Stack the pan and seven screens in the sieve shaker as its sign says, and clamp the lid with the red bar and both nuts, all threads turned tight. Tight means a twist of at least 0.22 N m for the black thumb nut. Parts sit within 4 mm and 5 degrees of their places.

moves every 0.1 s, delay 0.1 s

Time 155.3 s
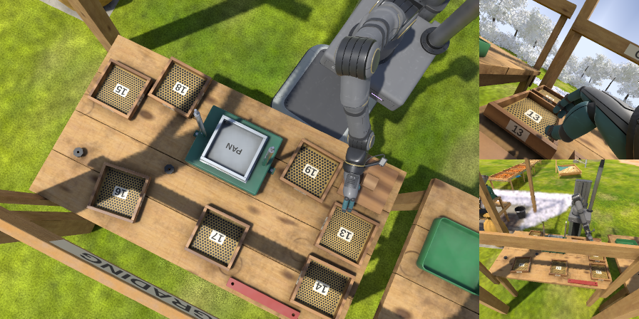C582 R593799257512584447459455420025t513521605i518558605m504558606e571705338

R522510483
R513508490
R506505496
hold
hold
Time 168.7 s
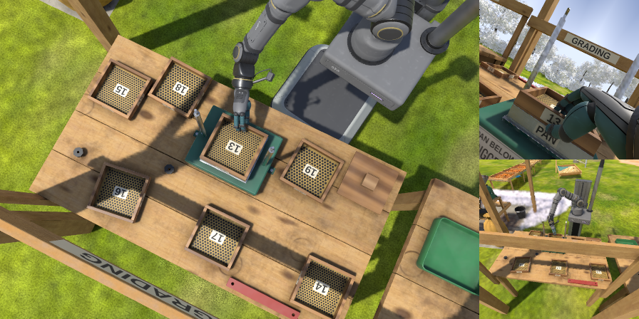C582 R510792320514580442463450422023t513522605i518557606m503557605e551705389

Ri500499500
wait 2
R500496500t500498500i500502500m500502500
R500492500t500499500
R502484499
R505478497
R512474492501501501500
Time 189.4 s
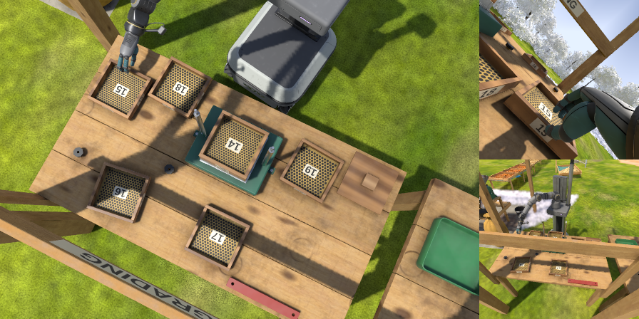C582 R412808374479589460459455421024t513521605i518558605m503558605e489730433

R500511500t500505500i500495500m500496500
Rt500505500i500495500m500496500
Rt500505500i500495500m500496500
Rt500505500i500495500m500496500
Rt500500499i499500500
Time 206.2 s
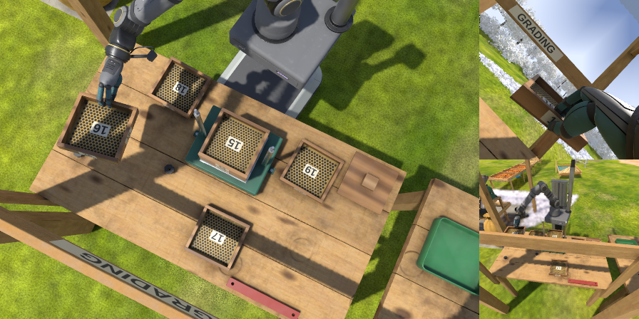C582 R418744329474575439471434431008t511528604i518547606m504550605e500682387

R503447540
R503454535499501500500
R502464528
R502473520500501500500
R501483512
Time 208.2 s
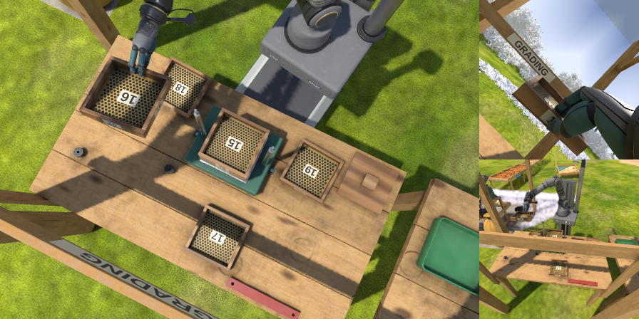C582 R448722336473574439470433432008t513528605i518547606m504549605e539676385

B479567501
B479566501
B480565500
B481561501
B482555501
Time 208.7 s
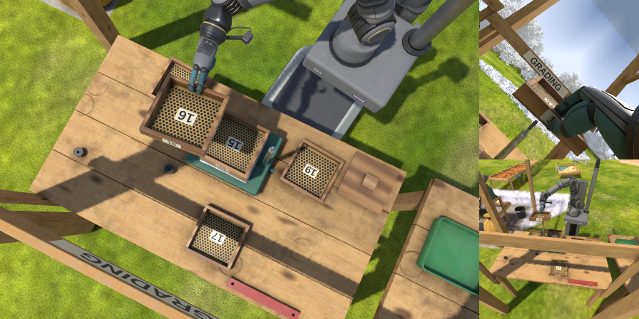C582 R483721325473574439470433432008t513528605i518547606m504549605e573676373

B484548501
B487540500
B491531500
B494521500
B497511500
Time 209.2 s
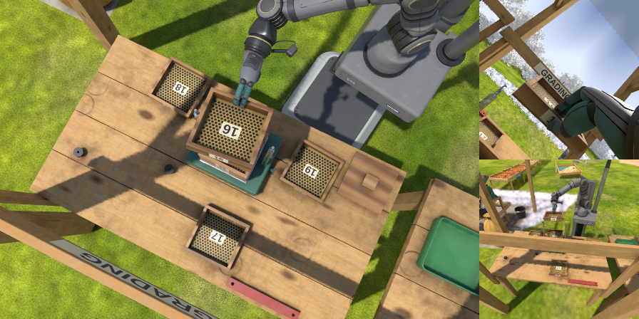C582 R507721317473574439470433432008t513528605i518547606m504549605e597676366

hold
hold
hold
R500499500
hold
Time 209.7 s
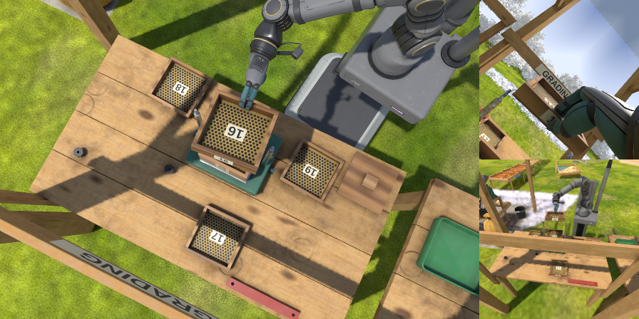C582 R509722316473574439470433432008t513528605i518547606m504549605e600676365

hold
R498502499500501500500
R497506498500502500500
R497515498501503499500
R498524500502505499500
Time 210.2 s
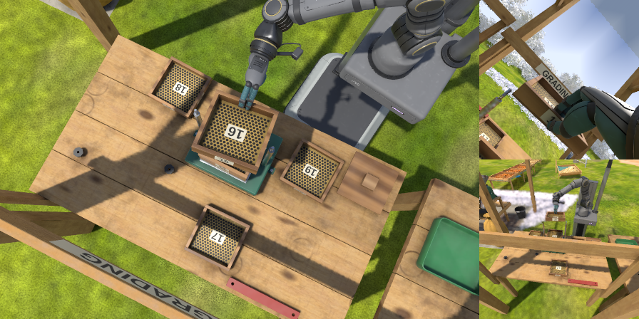C582 R509722316473574439470433432008t513528605i518547606m504549605e600677365

R499537502502506499500
R500548504502506499500
R501558506502505499500
R502564507501504499500t504516494m500496498
R502565505
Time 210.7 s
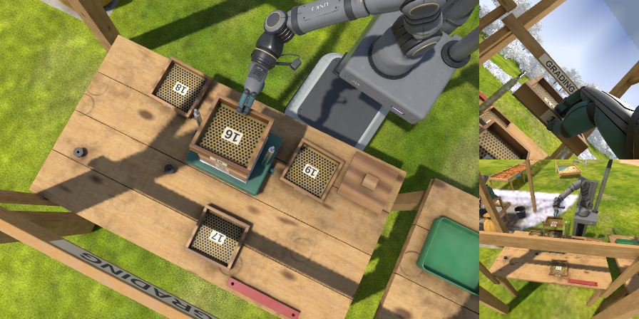C582 R508740317469577444463436433008t513528605i518547606m504549605e594679363

R502562503
R501552502
R501542501
R500529500500500500500
R500519500
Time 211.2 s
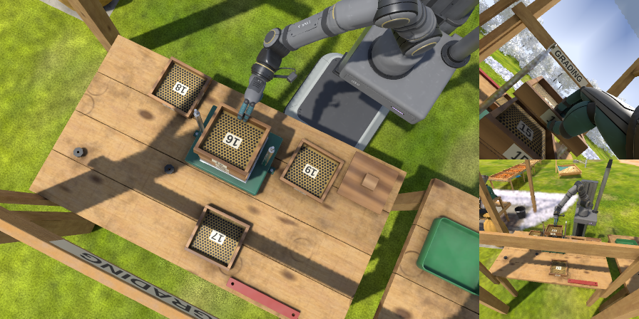C582 R509761319469577444462436433008t513528604i518547606m504549605e585686360

hold
hold
hold
hold
R501504500500500501500
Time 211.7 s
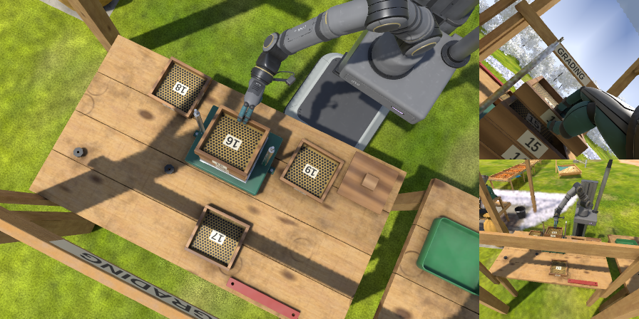C582 R509766319469577445462437433008t513528604i518547606m504549605e582688359

R502508500501499501500
R503510502
R503508504
R503505506503500499500
R503502505507500497500
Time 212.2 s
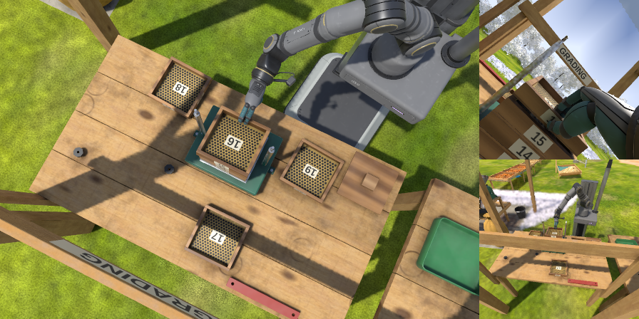C582 R510769319469578445463437432008t513528604i518547606m504549605e581689359

R501500502512500494500
R499499498515500493500
R497499497
R497500498t502512497i499491497m500497499
Rt501504499i500497499m500499500
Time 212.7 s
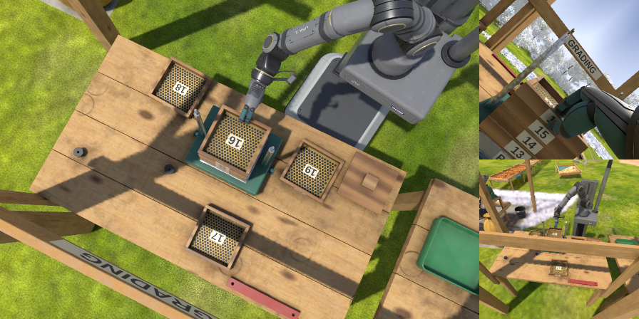C582 R510770320475587458459452423007t514528604i518547606m504549605e584686358

R499500499t500499500i500501500m500501500
Rt500499500i500501500m500501500
Rt500498500i500502500m500502500
Rt500498500i500502500m500503500
Rt500495500i500507500m500506500
Rt500494500i500508500m500505500
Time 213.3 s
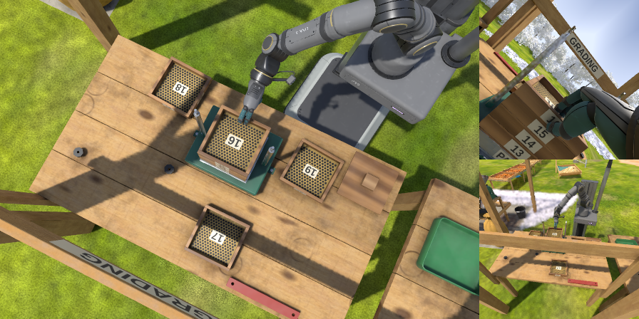C582 R510770320475588459459452423014t513525605i518550606m504552605e584686358

Rt500496500i499506499
Rt500499500
Rt500501500
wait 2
R499497500t500498500i500502500m500503500
R499492500t500499500i500501500m500501500
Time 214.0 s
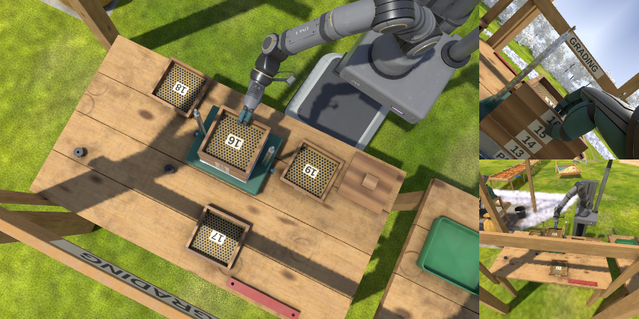C582 R510770320475588459459452423023t513522605i517557605m504556605e584686358

R500483500
R500473499i500499500
R500460498
R499451496
R499446489501501501500
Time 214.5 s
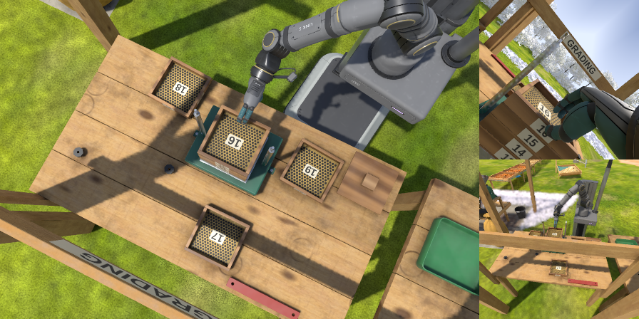C582 R510763320475588459459452423025t513520605i517558605m504558605e588683359

R499446480
R498451467502502503500
R498457455503502504500t500501500
R497463445504502505500
R497468439504503505500
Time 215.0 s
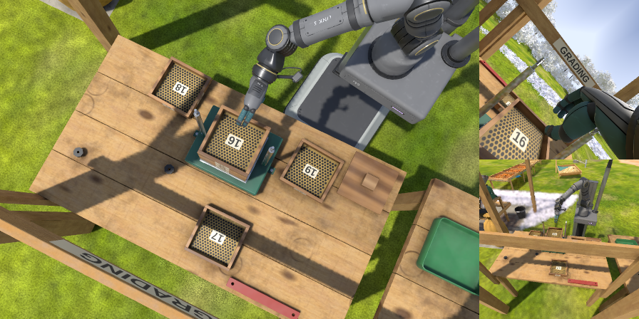C582 R509741309472588462458453422024t513521605i517557605m504557605e600677360

R498472436505503506500
R498477435505504508500
R499484435507505510500
R499492436509506512500
R498502438510507513500
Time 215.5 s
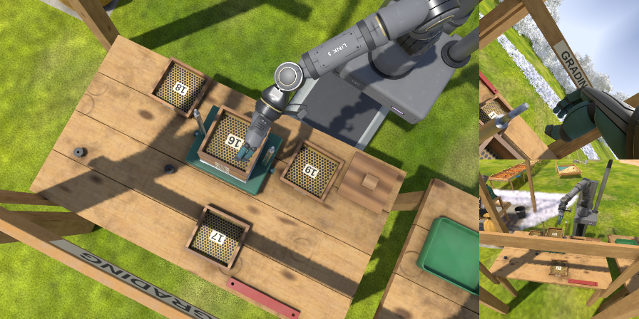C582 R507731283461588471459455420023t513521605i517557605m504557605e600679352

R495513441510507514500
R491524445509506513500
R486533449508505512500
R482542454507504510500
R480549460506503508500
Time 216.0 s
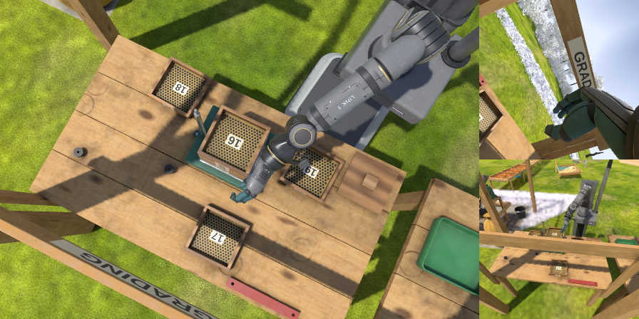C582 R504737263446583485459459419023t513521605i517557605m504557605e598686338

R482556467505503506500
R484561475503502504500
R488566484502501503500
R492566492
R496567496e470538502
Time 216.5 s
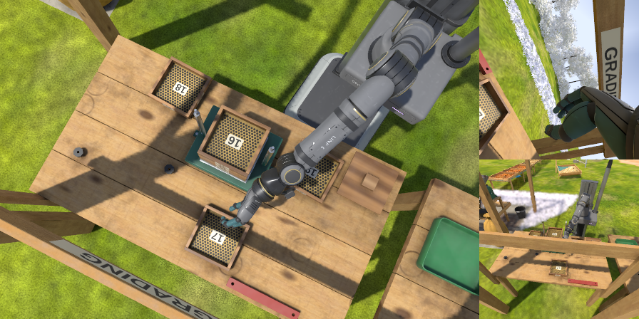C582 R498760250439579493459462417023t513521605i517557605m504557605e587704328

R499568498e476540499
R500569499
R500567500500500500500
R500559501
R500550500
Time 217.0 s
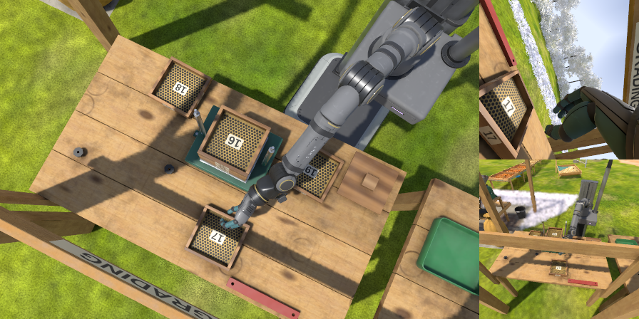C582 R497790248438578493460461417023t513521605i517557605m504557605e576724328

R500536501
R500524500
hold
R500505500
hold
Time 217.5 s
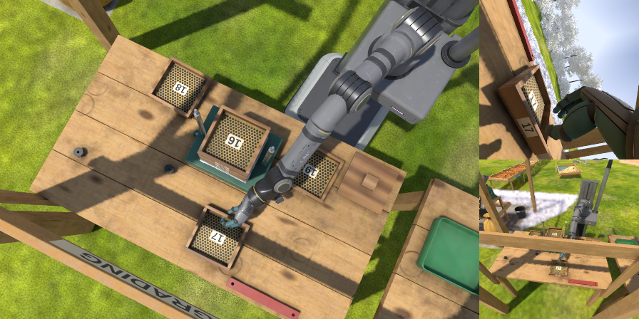C582 R497802249438578493460461417023t513521605i517557605m504557605e575732327

hold
hold
R500503501
R500508501
R500515501
R501520501
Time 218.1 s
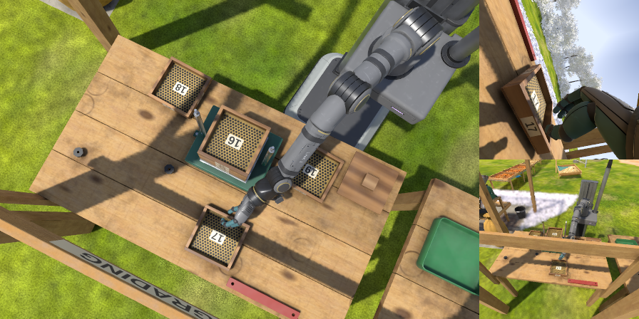C582 R497804249438578493460461417023t513521605i517557605m504557605e575733327

R500521501
R501521501t500503500i500497500m500497500
R500517500t500505500i500495500m500495500
R500512500t500505500i500495500m500495500
R500507500t500505500i500495500m500495500
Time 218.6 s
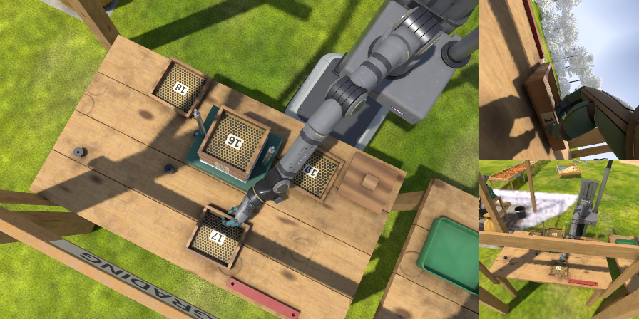C582 R497812249438578493460461417017t513524605i517554605m504554605e575740327

Rt500505500i500495500m500495500
Rt500505500i500495500m500499500
Ri500495500
Rt500500499i500494499m500501499
Rt500506498i500496498m500495498
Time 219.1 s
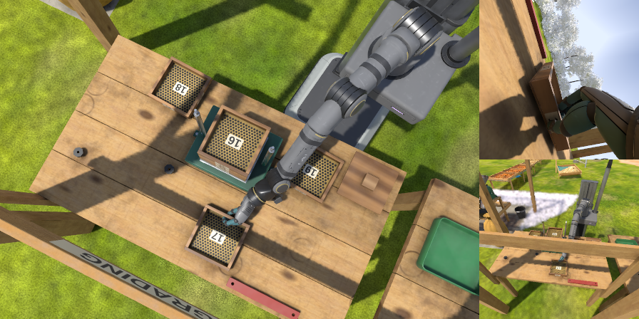C582 R497814249438578493460461417010t513528605i518548606m504553606e575742327

Rt501512496i500493497m500493498
Rt502517494i499491496m500493498
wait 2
R500496500
R500491500
R499482500
R500472501499500501500
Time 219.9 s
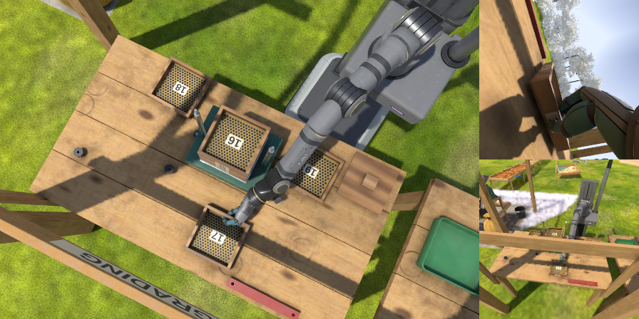C582 R497812249438578493460461417007t512530604i517548605m504551606e575740327

R500459501
R502449502498500501500
R505440504497500501500t505515495m500492496
R509435508e507440512
R514433512497500501500e512437516
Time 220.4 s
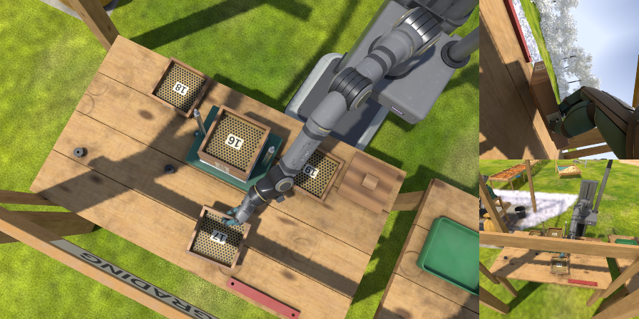C582 R497797249437578492460460418007t510530604i517548605m504553606e574727329

R519434517
R524436521498500501500
R527437524497500501500
R530438526
R531439527497500501500
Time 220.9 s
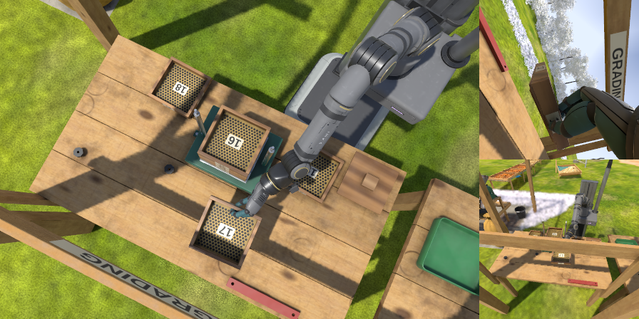C582 R505771256436576490461456419007t511530604i517548605m503552606e580701337

R531439527t506515495m500491496
R531439527498501501500
R531439527498501501500
R531439527497501501500
R531439527497500501500
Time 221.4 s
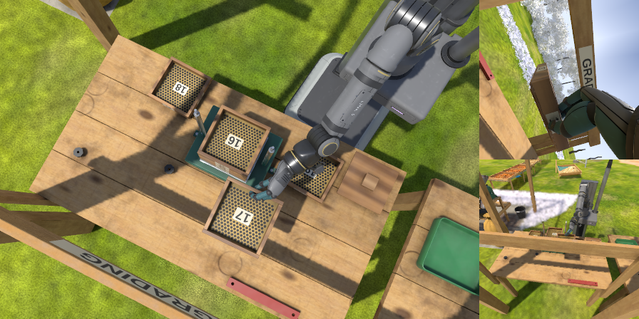C582 R518746266435575488461453420007t512530604i517548605m503552606e595682350

R531439527
R531439527498500501500
R530440527498500501500
R526444529497500501500
R521450533497500501500
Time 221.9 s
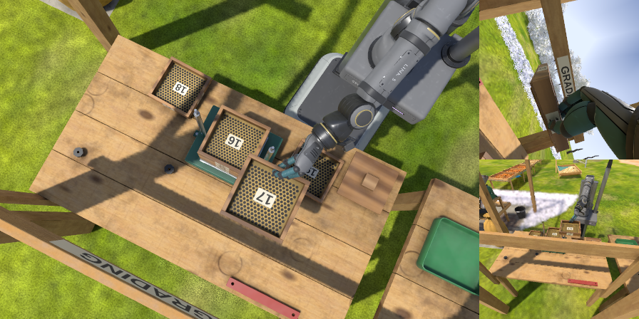C582 R532719279434574486462450422007t512530604i517548605m503552606e620672366

R512461539497500501500
R504471545
R494485552498500501500
R484495556498500501500t506515495e527504506
R474504556498500501500e515502497
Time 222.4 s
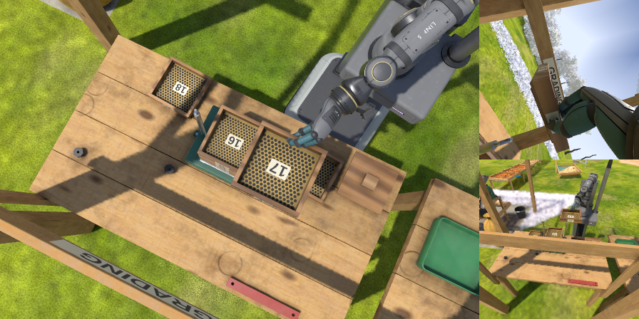C582 R535707296433572483463448424007t512530604i517548605m503552606e635673375

R466510551
R459516543498500501500
R456522535498500501500
R456530525497501501500
R461538517497501502500
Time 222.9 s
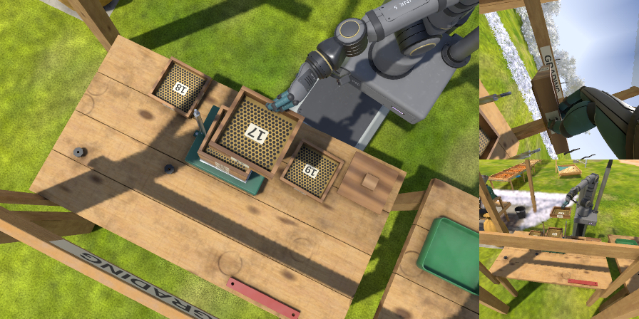C582 R521713315433571481463445425007t513530604i517548605m503551606e629672371

R470548510497501502500
R479556506496500503500
R488563503495500503500
R494567502495501503500
R498566502495501503500
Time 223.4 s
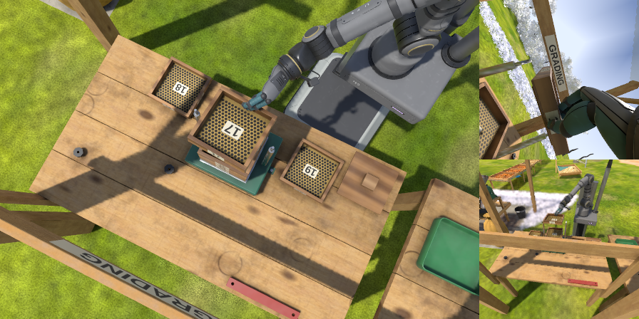C582 R511731318431569478465441427007t513530604i517548605m503551606e614672369

R499562501496501503500
R500552501t504514495m501492496
R500542500497500501500
R501529500498500501500
R500518500
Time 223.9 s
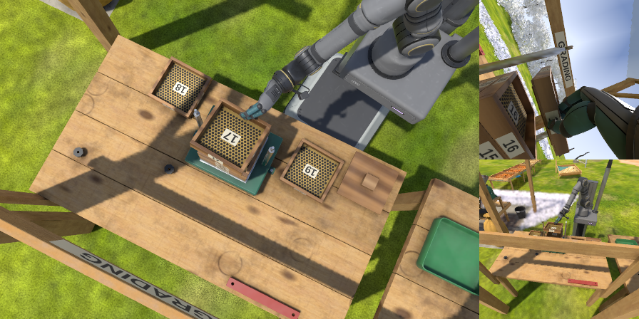C582 R510755319428565475466437431007t513530604i517548605m504551606e596678365

R500509500
hold
hold
hold
R500500499502496501500
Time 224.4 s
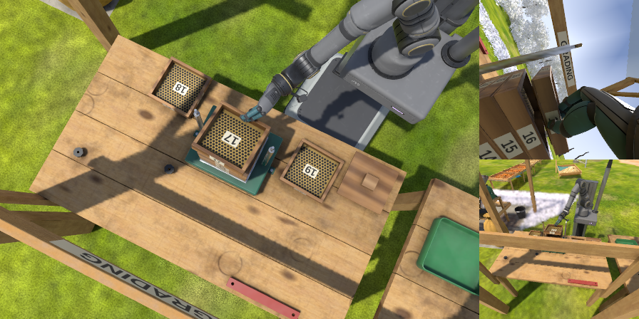C582 R510760319428565475466436431007t513530604i517548605m504551606e591680365

R501501499504493501500
R500504499504493501500
R501506500
R501507503
R502506505501499500500
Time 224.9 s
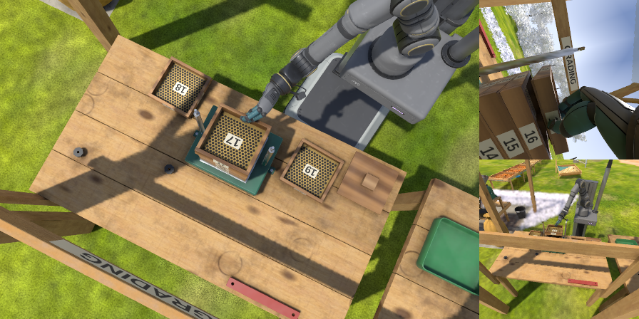C582 R510761318429565473471438427007t513530604i517548605m504551606e591681365

R503504507503500499500
R503502506507500497500
R501501502512500494500t503514495
R499500498515500493500
R498499496
